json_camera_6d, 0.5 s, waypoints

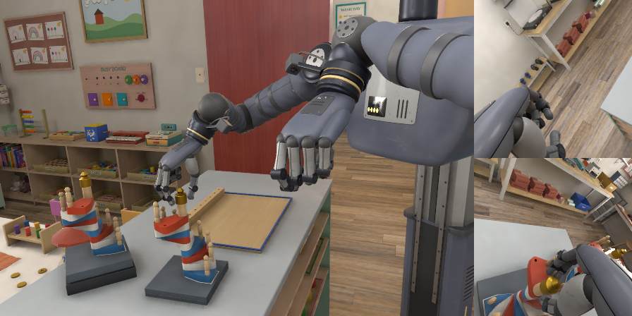R -132 90 879, 5 96 27, -90 16 -40, 31, tips 14 23 124, 24 71 126, 6 69 125, -10 40 60, -22 40 54. L 93 46 526, 5 96 27, 74 -21 63, 9, tips 18 -30 106, 18 -64 107, 7 -44 74, -10 -40 66, -22 -39 59. Base. Camera 541, -5 -96 -26
{"right": {"position": [-0.132, 0.090, 0.879], "rotation": [0.431, 0.223, -0.874, -0.901, 0.164, -0.402], "gripper": 0.031, "thumb": [0.014, 0.023, 0.124], "index": [0.024, 0.071, 0.126], "middle": [0.006, 0.069, 0.125], "ring": [-0.010, 0.040, 0.060], "little": [-0.022, 0.040, 0.054]}, "left": {"position": [0.093, 0.046, 0.526], "rotation": [-0.668, -0.167, 0.725, 0.742, -0.215, 0.635], "gripper": 0.009, "thumb": [0.018, -0.030, 0.106], "index": [0.018, -0.064, 0.107], "middle": [0.007, -0.044, 0.074], "ring": [-0.010, -0.040, 0.066], "little": [-0.022, -0.039, 0.059]}, "base": [0.000, 0.000, 0.000]}

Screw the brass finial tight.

{"right": {"position": [-0.133, 0.089, 0.881], "rotation": [0.984, -0.002, -0.176, -0.169, 0.270, -0.948], "gripper": 0.032, "thumb": [0.015, 0.023, 0.124], "index": [0.024, 0.070, 0.126], "middle": [0.007, 0.070, 0.125], "ring": [-0.010, 0.041, 0.065], "little": [-0.021, 0.040, 0.059]}, "left": {"position": [0.093, 0.045, 0.526], "rotation": [-0.668, -0.166, 0.725, 0.742, -0.214, 0.635], "gripper": 0.009, "thumb": [0.018, -0.029, 0.106], "index": [0.018, -0.064, 0.107], "middle": [0.007, -0.044, 0.074], "ring": [-0.010, -0.040, 0.066], "little": [-0.021, -0.040, 0.059]}, "base": [0.000, 0.000, -0.001]}
